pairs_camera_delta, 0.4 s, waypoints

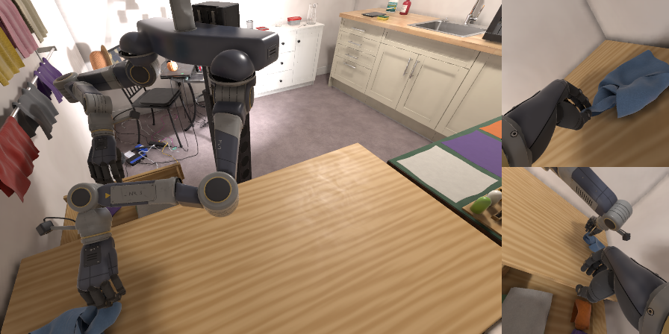R -416 37 744, 7 84 54, 25 51 -83, 29, tips 15 25 125, 21 69 125, 4 69 125, -13 70 122, -28 72 109. L -342 305 554, 8 86 51, -26 -47 84, 0, tips 16 -43 122, 21 -56 124, 4 -58 124, -13 -56 122, -27 -58 109. Base. Camera 1449, -3 -74 -67

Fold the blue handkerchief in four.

R: position x=+0 y=+0 z=+0 rotation rx=+0.0 ry=-0.3 rz=-0.3 grip=-1 thumb thumb_x=+0 thumb_y=+0 thumb_z=+0 index index_x=+0 index_y=+0 index_z=+0 middle middle_x=+0 middle_y=+0 middle_z=+0 ring ring_x=+0 ring_y=+0 ring_z=+0 little little_x=+0 little_y=+0 little_z=+0 | L: position x=+7 y=-22 z=-13 rotation rx=-1.3 ry=+5.0 rz=+3.7 thumb thumb_x=+1 thumb_y=-2 thumb_z=-1 index index_x=+0 index_y=+2 index_z=-1 middle middle_x=+0 middle_y=-1 middle_z=+0 ring ring_x=+0 ring_y=+0 ring_z=+0 little little_x=-1 little_y=-1 little_z=+0 | base forward=-1 left=+0 turn_left=+0.0
